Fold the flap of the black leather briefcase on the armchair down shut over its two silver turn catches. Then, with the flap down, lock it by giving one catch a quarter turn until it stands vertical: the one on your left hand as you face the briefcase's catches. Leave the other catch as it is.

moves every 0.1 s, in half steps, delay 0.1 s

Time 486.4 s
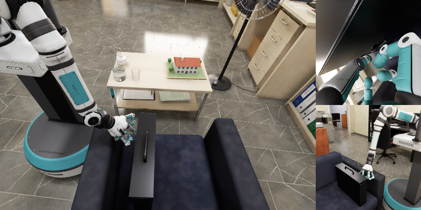C549 R481679361559578521420555524019t500500647i526492608m516521608r484522608l475492608e417532363

Rm501501500
R500500500
R504506500
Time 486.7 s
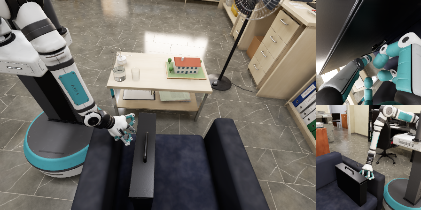C549 R481679361560577521420555524020t500500647i526492608m516521608r484522608l475492608e417532363

R511514500
R512518501
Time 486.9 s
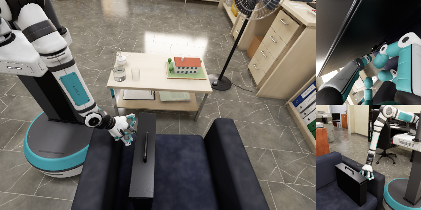C549 R482680361560577521420555524020t500500647i526492608m516522608r484522608l475492608e417533363

R507518501
R503514501m499500500
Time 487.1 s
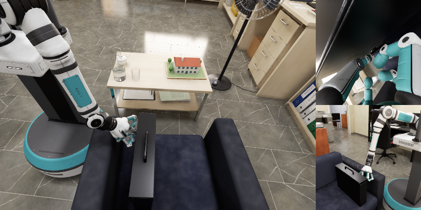C549 R483683361559578521420555525020t500500647i526492608m516522608r484522608l475492608e418537363

R499514503
R499510503
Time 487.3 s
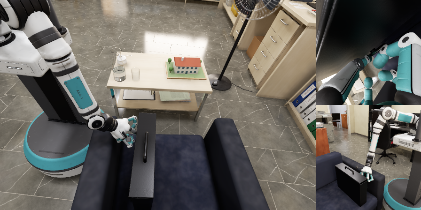C549 R483684361559578521420555525020t500500647i526492608m516522608r484522608l475492608e419537363

R498510501
R498514501
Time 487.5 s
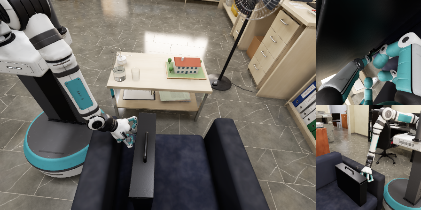C549 R483684361560577521420555524020t500500646i526492608m516522608r484522608l475492608e419538363

R498518501
R498522501
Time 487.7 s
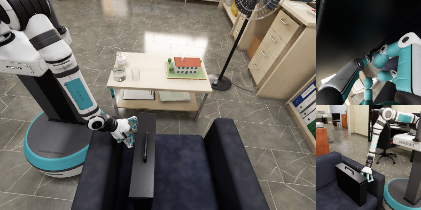C549 R483685361560577521420556524020t500500646i526492608m516522608r484522608l475492608e419539362

R497520499
R499508498
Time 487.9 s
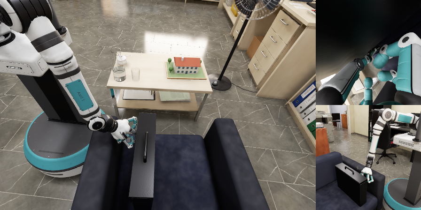C549 R483687362560577522420555524020t500500647i526492608m516522608r484522608l475492608e420541362

R498496496
R498486496
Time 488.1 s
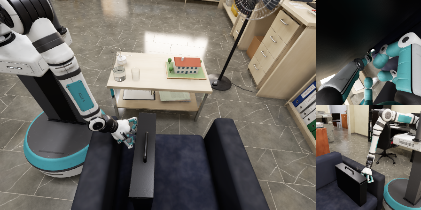C549 R483687362560577522420555524020t500500646i526492608m516522608r484522608l475492608e419541362

R497476497
R496470495
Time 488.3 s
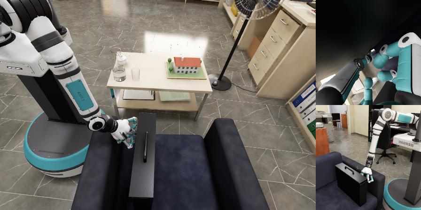C549 R483685361560577521420555525020t500500646i526492608m516522608r484522608l475492608e419540362

R492472493
R491478489
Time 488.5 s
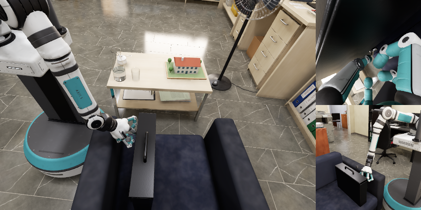C549 R483682361560577521420555525020t500500646i526492608m516522608r484522608l475492608e418537362

R491488489
R494494492
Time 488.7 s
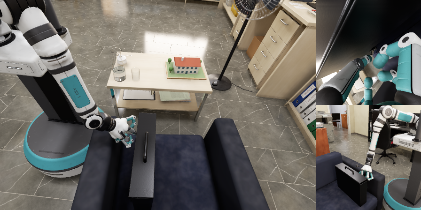C549 R481680359560577521420555525020t500500646i526492608m516522608r484522608l475492608e417535361

hold
hold
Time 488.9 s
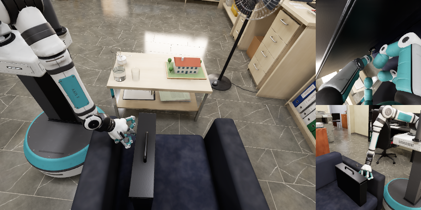C549 R481680359560577521420555525020t500500646i526492608m516522608r484522608l475492608e417534361

hold
R498492490
R496488476
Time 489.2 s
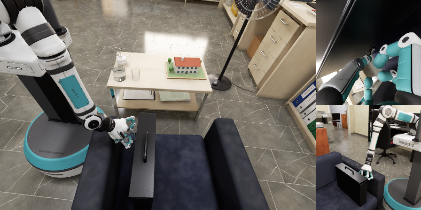C549 R481680359560577521420555525020t500500646i526492608m516522608r484522608l475492608e417534361

R495490465
R497500464
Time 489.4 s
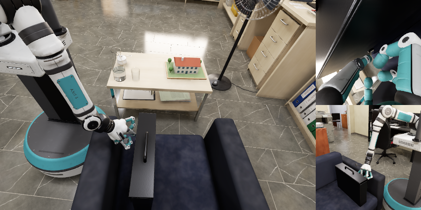C549 R481679356560577521420555524020t500500646i526492608m516522608r484522608l475492608e416534360

R501512469m501500500
R504520474
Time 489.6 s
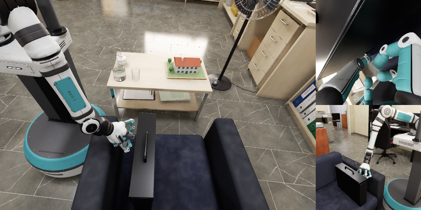C549 R481679352560577521420555525019t500500646i526492608m515522608r484522608l475492608e415534358

R507522486499500498500
R505520498
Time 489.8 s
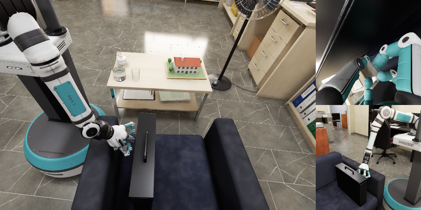C549 R482682349559577521420555525020t500500646i526492608m516522608r484522608l475492608e415539355

R505516506
R504510514
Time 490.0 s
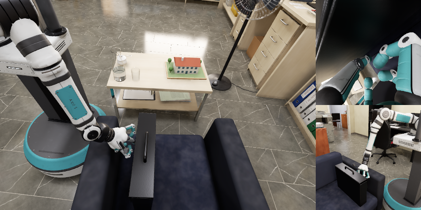C549 R482684348560577521420555524020t500500646i526492608m516522608r484522608l475492608e415540355

R502500514499498498500
R499490513498494495500
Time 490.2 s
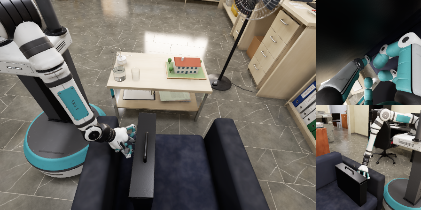C549 R483685350560577521420555524020t500500646i526492608m516522608r484522608l475492608e416541356

R499484512492486486500
R498482514489478481500
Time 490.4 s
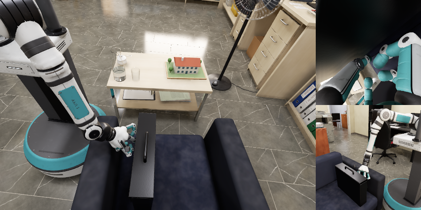C549 R483684351561576522421558521020t500501646i526492608m516522608r484522608l475492608e416540356

R497480517491480484500
R498482516492484488500
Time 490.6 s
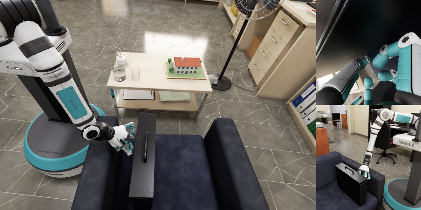C549 R483683352565572524424564512021t500501646i526492608m516522608r484522608l475492608e415540355

R501484517t500497502
R499488518
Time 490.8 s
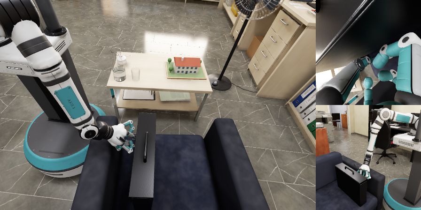C549 R483681353566571525425566508022t500502645i526492608m516522608r484522608l475492608e415540356

R499490518t500496502
R501492517t500496502
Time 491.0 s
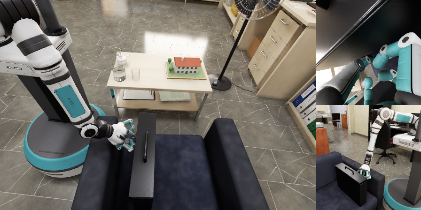C549 R483680355566571525426567507021t500502646i526492608m516522608r484522608l475492608e415538357

hold
hold
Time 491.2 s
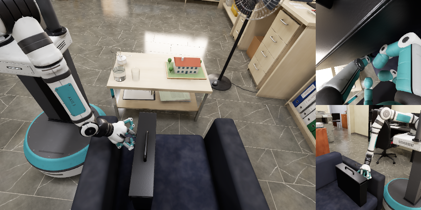C549 R483680356566571525426567507021t500501646i526492608m516522608r484522608l475492608e416538357

R498498505t500497502
hold
